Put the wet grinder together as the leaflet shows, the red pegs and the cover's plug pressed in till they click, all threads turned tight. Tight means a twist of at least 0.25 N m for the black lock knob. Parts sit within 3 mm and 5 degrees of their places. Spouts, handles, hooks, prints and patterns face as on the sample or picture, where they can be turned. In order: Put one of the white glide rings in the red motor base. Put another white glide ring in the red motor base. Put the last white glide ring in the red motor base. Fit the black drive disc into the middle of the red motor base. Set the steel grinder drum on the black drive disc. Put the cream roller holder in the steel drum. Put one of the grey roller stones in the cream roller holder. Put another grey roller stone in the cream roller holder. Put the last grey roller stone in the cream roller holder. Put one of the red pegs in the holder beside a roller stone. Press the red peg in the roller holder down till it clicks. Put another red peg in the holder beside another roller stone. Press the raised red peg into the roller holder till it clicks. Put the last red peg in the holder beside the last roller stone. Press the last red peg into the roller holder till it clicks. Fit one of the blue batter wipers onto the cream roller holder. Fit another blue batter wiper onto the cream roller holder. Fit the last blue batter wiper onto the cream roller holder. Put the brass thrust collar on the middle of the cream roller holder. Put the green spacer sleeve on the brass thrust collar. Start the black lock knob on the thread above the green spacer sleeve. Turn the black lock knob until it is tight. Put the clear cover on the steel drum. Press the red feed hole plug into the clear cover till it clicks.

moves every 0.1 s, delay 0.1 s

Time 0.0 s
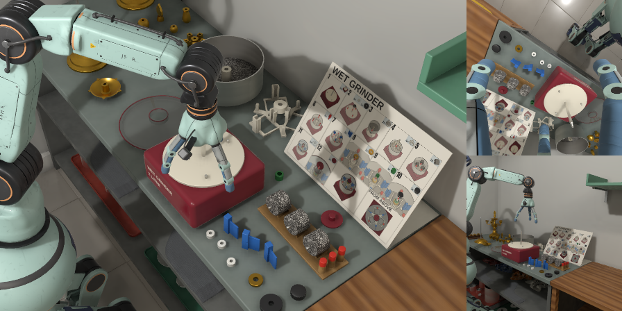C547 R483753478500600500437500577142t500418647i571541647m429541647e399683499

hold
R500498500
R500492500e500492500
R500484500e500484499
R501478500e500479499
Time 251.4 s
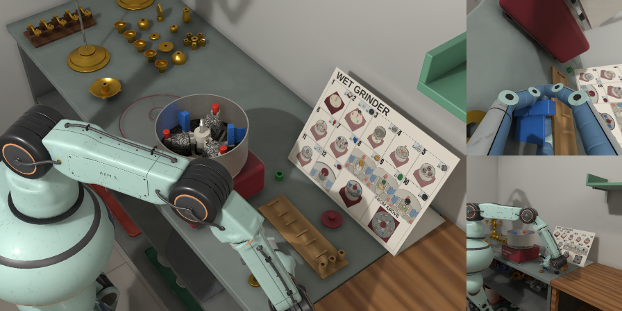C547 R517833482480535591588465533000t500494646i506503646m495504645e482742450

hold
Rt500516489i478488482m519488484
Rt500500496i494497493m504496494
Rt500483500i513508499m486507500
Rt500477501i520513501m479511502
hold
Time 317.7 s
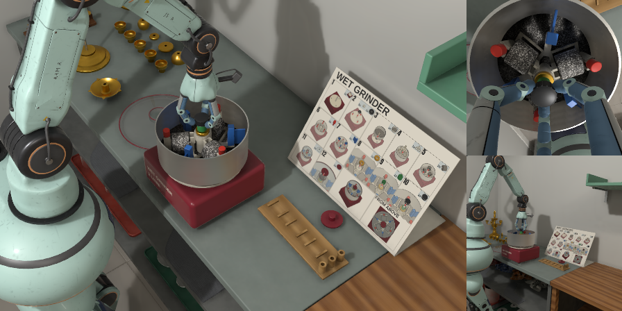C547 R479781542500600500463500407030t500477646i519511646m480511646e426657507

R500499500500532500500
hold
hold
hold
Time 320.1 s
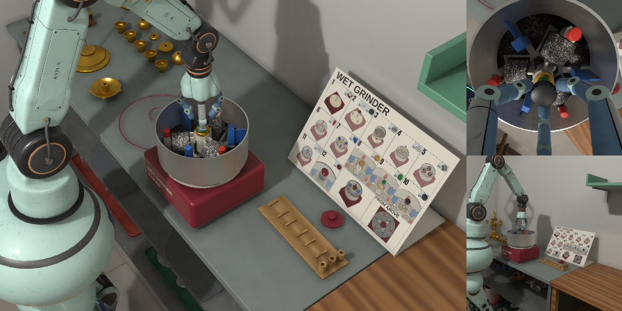C547 R479780542500600500595500467039t500473646i524514646m476514647e426657507

R500500500500447501500
R500500500500447500500
R500500500500446500500
R500500500500446500500
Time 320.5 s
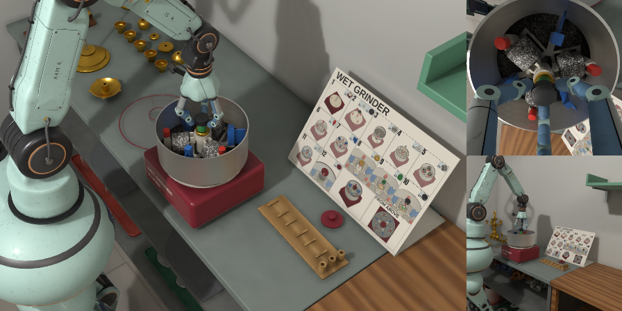C547 R479780542500600500589500546039t500473646i524514646m476514647e426657507

R500500500500447500500
R500500500500447500500
R500500500500447500500
R500500500500447500500
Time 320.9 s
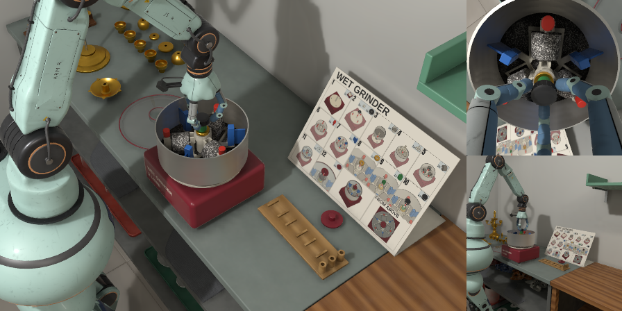C547 R479780542500600500527500596039t500473646i524514646m476514647e426657507

R500500500500447500500
R500500500500447500500
R500500500500446500500
R500500500500446500500
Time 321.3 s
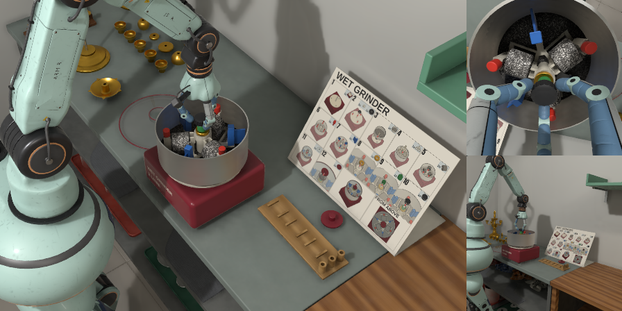C547 R479780542500600500449500586039t500473646i524514646m476514647e426657507

R500500500500447500500
R500500500500447500500
R500500500500447500500
R500500500500446500500
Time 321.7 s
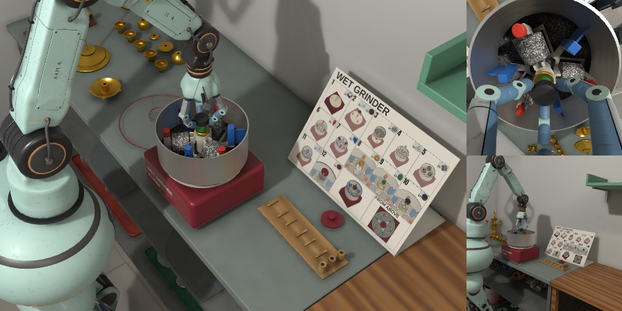C547 R479780542500600500403500522039t500473646i524514646m476514647e426657507

R500500500500450500500
R500500500500469500500
R500500500500489500500
hold
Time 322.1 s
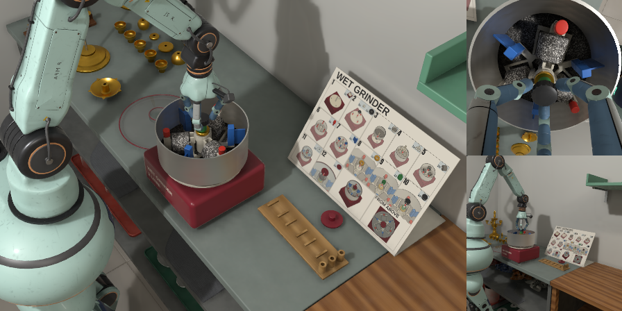C547 R479780542500600500406500465039t500473646i524514646m476514647e426657507

hold
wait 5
R500501500500501500500t500504500i496498500m505498500
R500501500500503500500
R500500500500508500500t500504501m505497500
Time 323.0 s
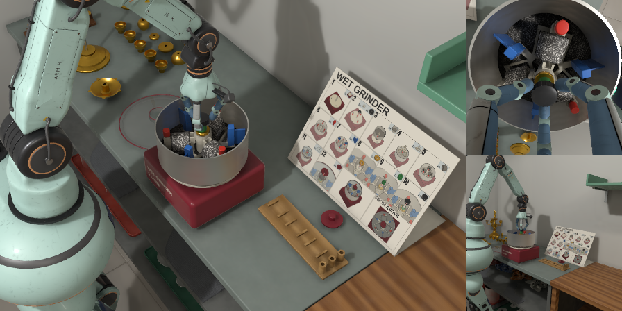C547 R479781542500600500406500466035t500475646i522513646m478513647e426657507

R500500500500516500500t500499500i499500500m502499499
R500500500500531500500t500505498i493496497m507495496
R500500500500546500500t500510495i487493494m512492493
R501500500500552499500t500509496m511492494
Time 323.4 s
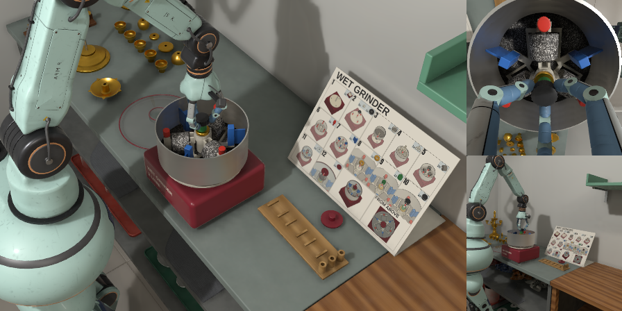C547 R479781542500600500400500501031t500476646i521511646m481512646e426657507

R501500500500553499500m510492495
R500499500500554500500t500509496i487494494m511490494
R500499500500554500500t500510496i485493493m513489493
R500499500500553500500t500511496m514489493
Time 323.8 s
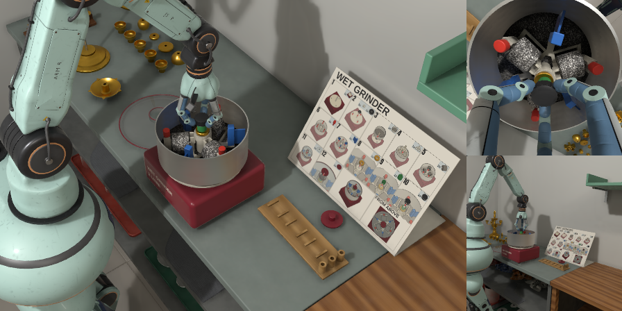C547 R479781542500600500432500573030t500477646i520511646m481512646e426657507

R500499500500554500500i485492493
R500499499500554500500t500512495
R500499499500553500500
R500500500500554500500
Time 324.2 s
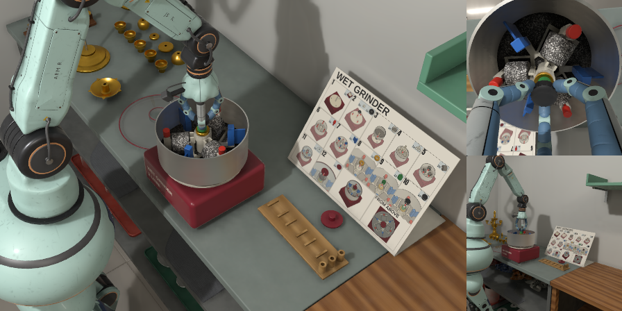C547 R479781542500600500506500600029t500477646i520511646m481512646e426657507

R500500500500554500500
R500499500500554500500
R500499500500554500500
R500499500500554500500
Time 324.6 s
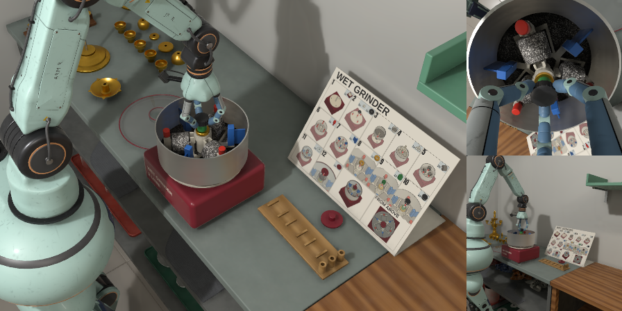C547 R479781542500600500577500563029t500477646i520511646m481512646e426657507

R500500500500553500500
R500500500500553499500
R500499500500554499500
R500499500500554500500
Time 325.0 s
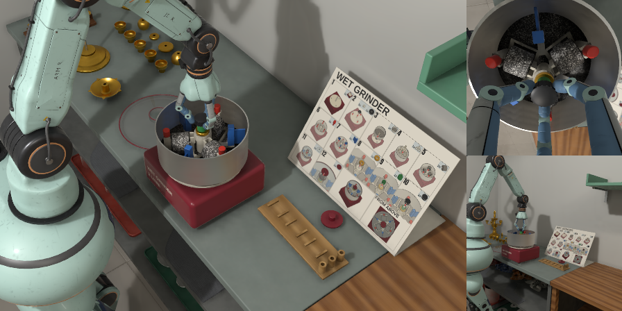C547 R479781542500600500599500488029t500477646i520511646m481511646e426657507

R500500500500553500500
R500500500500553500500
R500499500500554500500
R500499500500554500500
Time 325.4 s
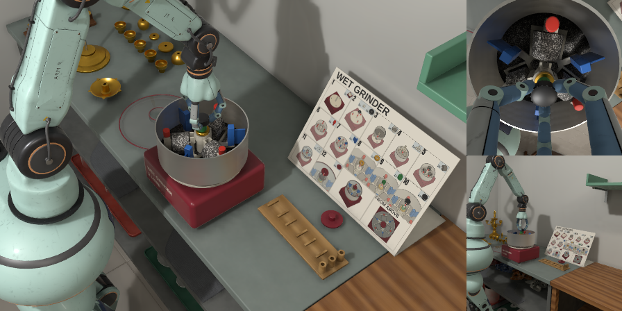C547 R479781542500600500559500420029t500477646i520511646m481511646e426657507

R500500500500553499500m513489493
R500500500500554499500
R500499500500554500500
R500499500500554500500
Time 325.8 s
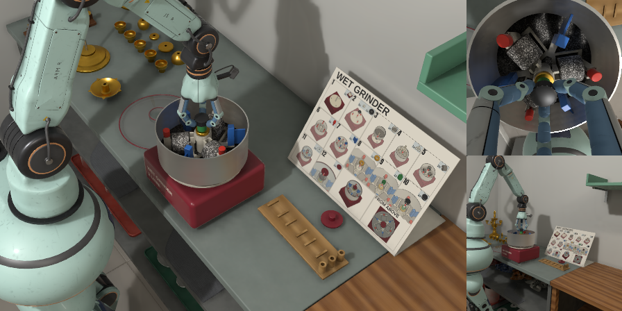C547 R479781542500600500483500402029t500477646i520511646m480511646e426657507

R500500500500550500500
R500500500500531500500
hold
hold
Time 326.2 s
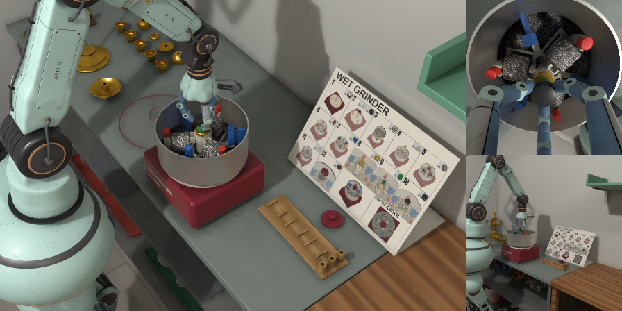C547 R479781542500600500431500427029t500477646i519511646m480511646e426657507

hold
R501499500500499500500t500506498i493496497m507494497
R501499500500497500500t500501500i499500500m501500500
R500500500500492500500t500498500i502501500m498501500
R500500500500484500500t500498500i502501500
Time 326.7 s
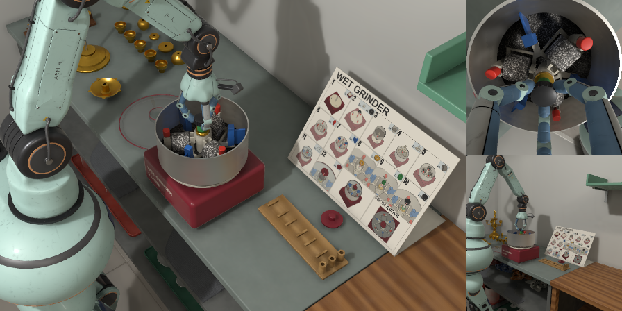C547 R479781542500600500433500426031t500476646i520512646m479512647e426657507

R500500500500469500500
R500500500500454500500
R500500500500448500500
R500500500500447500500
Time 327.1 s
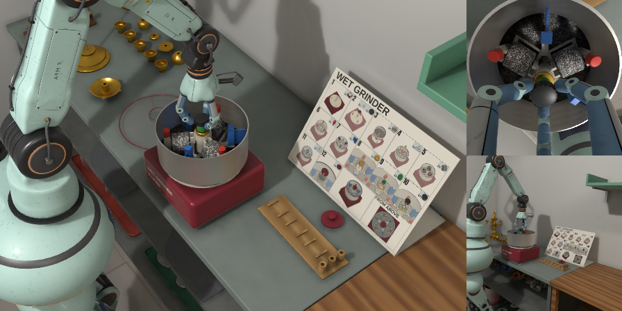C547 R479781542500600500472500404035t500474646i522513646m478512647e426657507

R500500500500447500500i501500500m499501500
R500500500500446500500
R500500500500446500500t500499500
R500500500500447500500
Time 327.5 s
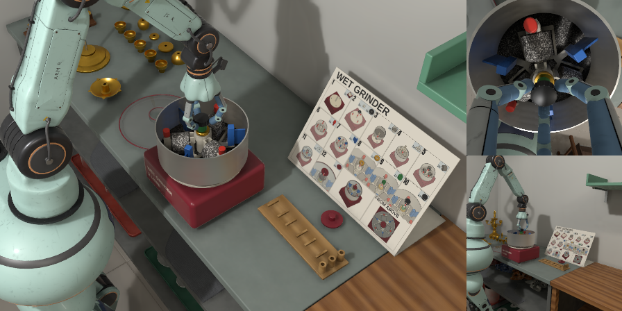C547 R479781542500600500551500414036t500474646i522513646m477513647e426657507

R500500500500447500500i501500500
R500500500500446501500
R500500500500446501500i501501500
R500500500500446500500t500499500
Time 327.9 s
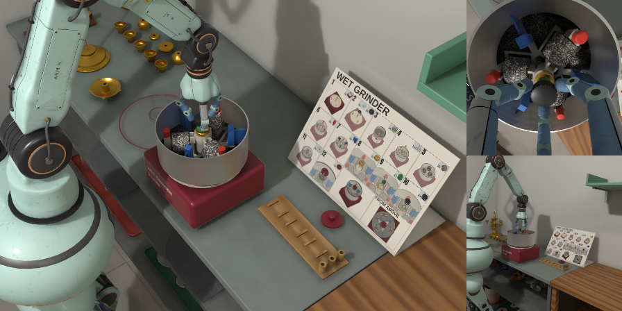C547 R479781542500600500597500477037t500473646i523513646m477513647e426657507

R500500500500446500500
R500500500500447500500
R500500500500446500500
R500500500500447500500
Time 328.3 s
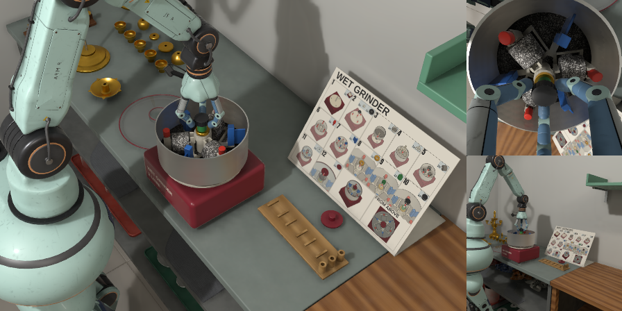C547 R479781542500600500583500555038t500472646i524514646m477513647e426657507

R500500500500447501500
R500500500500447501500
R500500500500447500500
R500500500500447499500
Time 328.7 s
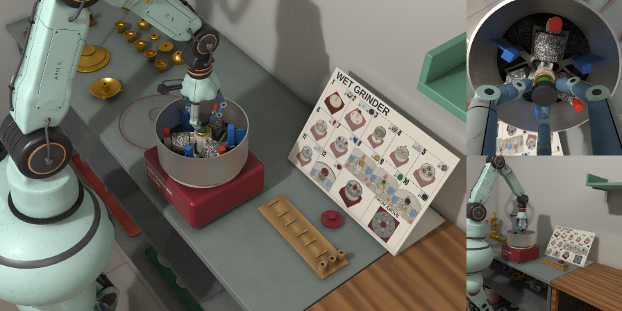C547 R479781542499600500517500598038t500472646i524514646m477513647e426657507

R500500500500446500500
R500500500500446500500
R500500500500447500500
R500500500500446500500
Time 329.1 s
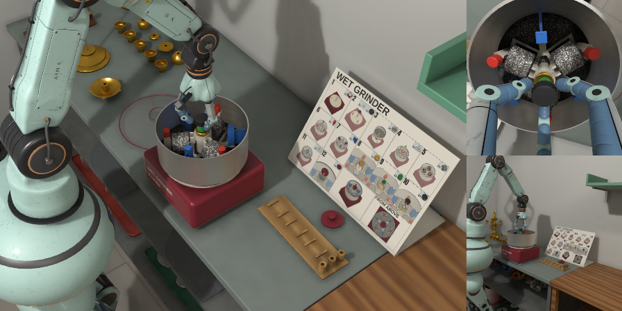C547 R479781542500600500441500581038t500472646i524514646m477513647e426657507

R500500500500446500500
R500500500500446500500
R500500500500447500500
R500500500500450500500
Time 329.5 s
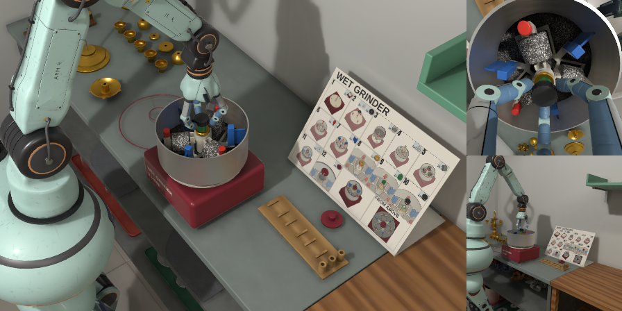C547 R479781542500600500401500512038t500472646i524514646m477513647e426657507

R500500500500469500500
hold
hold
R500500500500500500500
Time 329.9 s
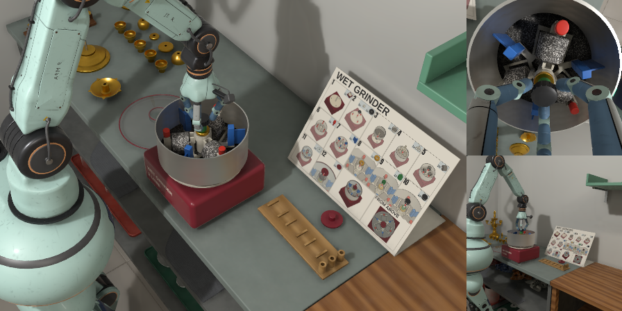C547 R479781542500600500406500465038t500472646i524514646m477513647e426657507

hold
Rt500504500i497498500m504498500
R500500500500501500500
R500500500500503500500t500504500i497498500m504498500
R500500500500508500500t500504500i497498500m500501500
R500500500500516500500t500501500i499500500m502499499
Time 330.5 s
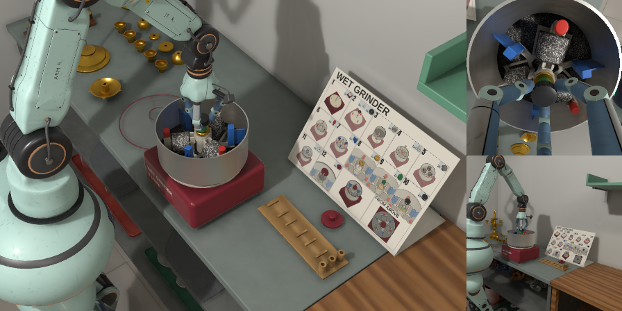C547 R479781542500600500406500467033t500476647i521512646m479512647e426657507

R500500500500530500500t500510496i487493494m514491493
R500500500500543500500t500518491i477488487m524485486
R500500500500550500500t500518491i477488487m523485486
R500500500500551500500t500519491i476488487m524485486
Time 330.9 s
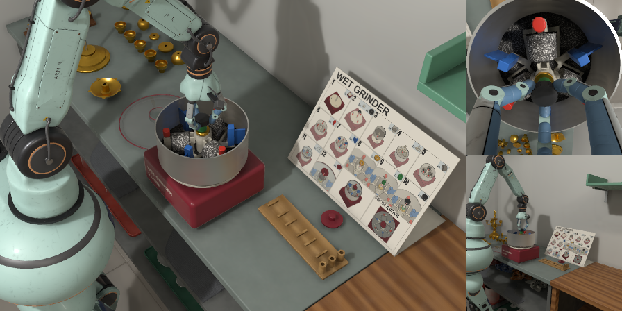C547 R479781542500600500400500509029t500477646i520511646m481512646e426657507

R500499500500551500500t500521489i473487484m526483483
R500499500500550500500t500523488i470485481m529481480
R500499500500550500500t500524487i469484480m530481479
R500499500500550500500
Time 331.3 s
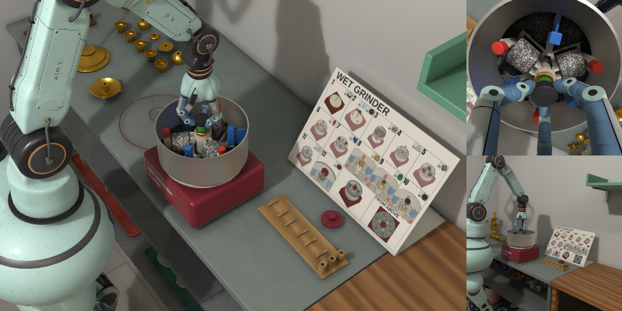C547 R479781542500600500435500576028t500478646i520511646m481512646e426657507

R500499500500551500500t500522489i472486483m527482482
R500499500500550500500t500524487i469485480m530481479
R500499500500550500500
R500499500500550500500t500519491i475489486m524484485
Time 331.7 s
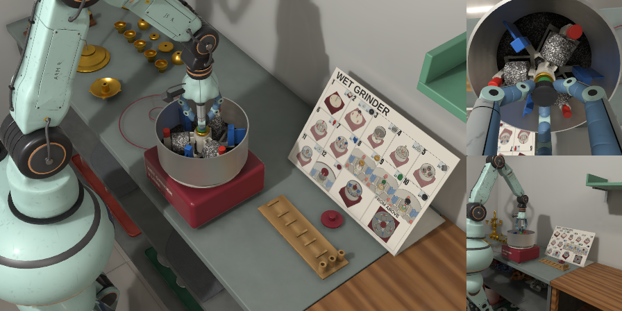C547 R479781542500600500505500600028t500478646i520511646m481511646e426657507

R500499500500551500500t500517492i477490488m521485487
R500499500500550500500
R500500500500551500500
R500500500500550500500
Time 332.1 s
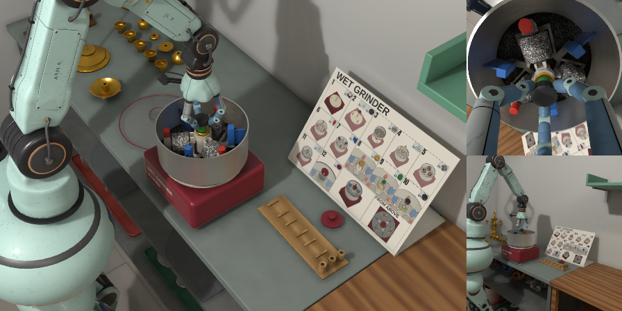C547 R479781542500600500573500569029t500478646i520511646m481512646e426657507

R500499500500550500500
R500500500500551500500
R500500500500551500500t500520490i474489485m524482485
R500499500500550500500t500522488i471488482m526481482
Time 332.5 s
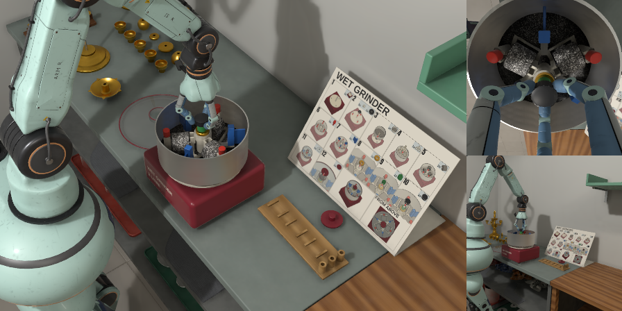C547 R479781542500600500600500500029t500478646i520510646m481512646e426657507

R501500500500550500500t500525487i468487479m529479479
R501500500500548500500m528478479
R501499500500530500500
Ri467489479
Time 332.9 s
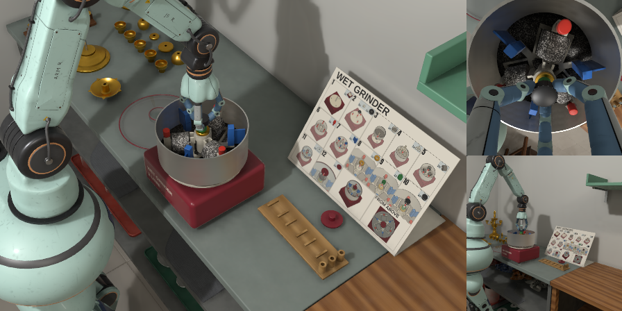C547 R479781542500600500574500433028t500478646i521509645m482513646e426657507

hold
R501499500500501499500i466490479m526477479
hold
hold
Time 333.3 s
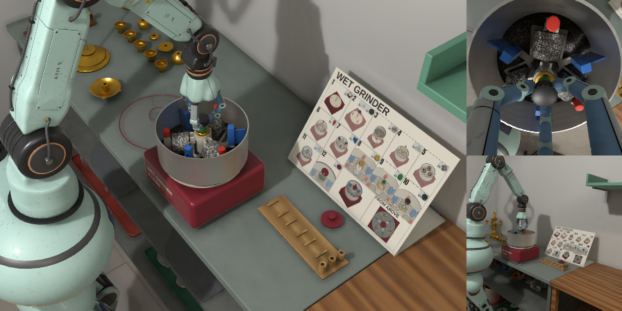C547 R478781542500600500567500426028t500478646i521509645m483513646e426657507

R501500500500517500500m526476479
R501500500500533500500
R501499500500540500500
R501499500500541500500i465491479m525475479
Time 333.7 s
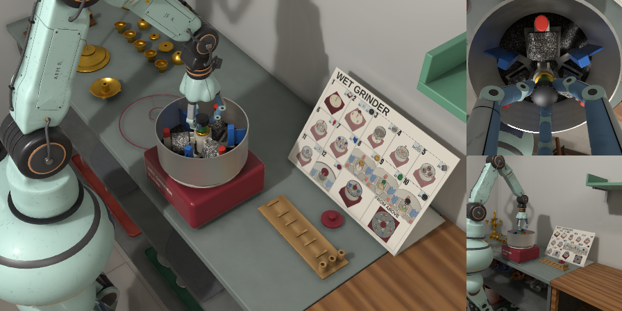C547 R478781542500600500549500413028t500478646i521509645m483513646e426657507

R501500500500541500500
R501500500500537499500
R501500500500524499500i464493479m524472479
Ri465496480m523469479
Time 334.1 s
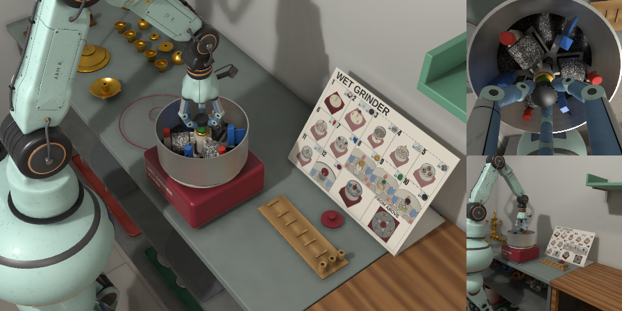C547 R479781542500600500493500400028t500478646i520506645m483516646e426657507

Ri465499480m522467478
hold
R499499500500504500500t501524487i464500481m522466478
R499499500500517500500
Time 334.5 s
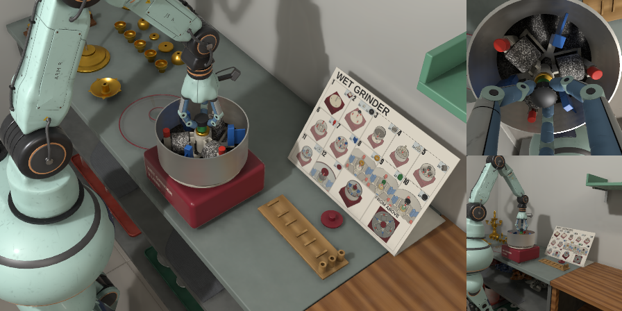C547 R479781542500600500486500401028t500478646i520505645m484517646e427657507

R499500500500531500500t501524487i464502481m521464478
R499500500500537500500t501524486i464503481m520462477
R499500500500536500500
R499500501500523500500
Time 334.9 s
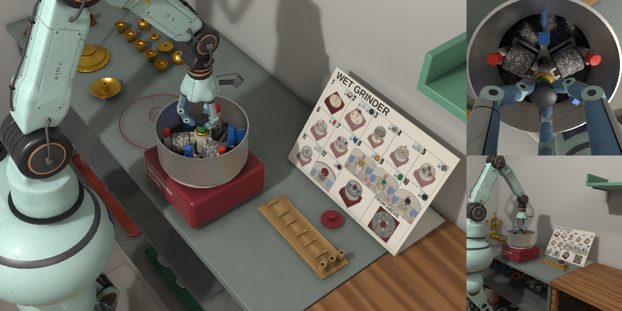C547 R479781542500600500452500412028t500478646i519509645m482515646e427657507

Rt501526487i473491484m520464477
Rt501527486i490484492
Rt501528486i506484502
Rt500522490i503490501m515472483
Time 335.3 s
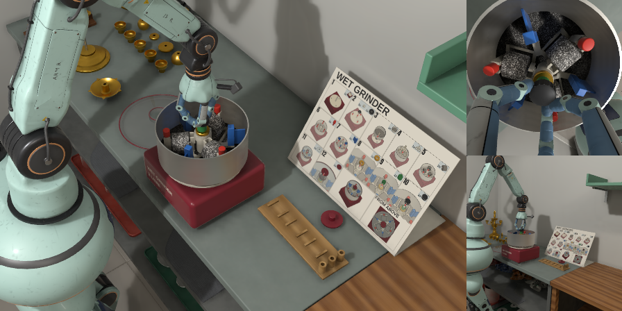C547 R478781541500600500436500423027t500475646i495519637m486514645e426657507

R503500502500500500500t500508497i500497500m506492496
R503500502500498500500t500499500i499501499m499501500
R503500501500492500500t500497500i501501499m496501500
R502500501500484500500t500496500i502500499
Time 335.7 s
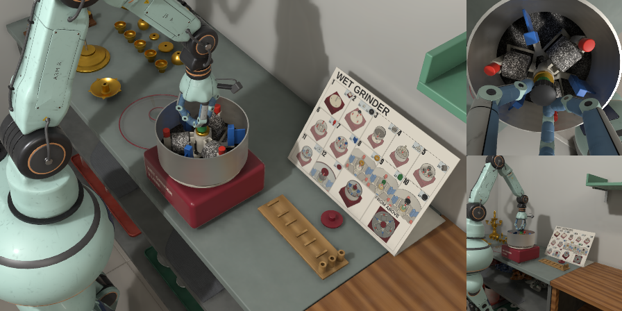C547 R478781542500600500438500422031t500474646i496522637m485517646e426657507

R502500501500470500500
R502500501500456500500t500502500i503500501m499499500
R502500501500449500500
R502500501500448500500i503499501
